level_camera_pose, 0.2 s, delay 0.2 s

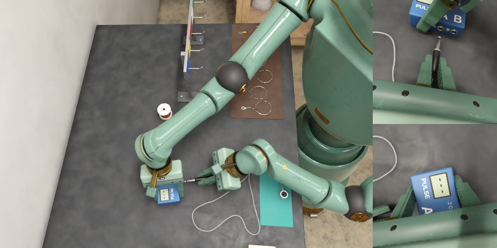R -146 909 186, 5 92 -39, -99 0 -11, 65. L -45 912 229, -73 68 -9, -12 0 99, 11. Camera 931, -9 91 41, 99 10 0
R464727296505592461401500489065 L489728307427568491488500599011

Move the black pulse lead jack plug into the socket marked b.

R464727296504592461401500489050 L488728310427568491488500599000
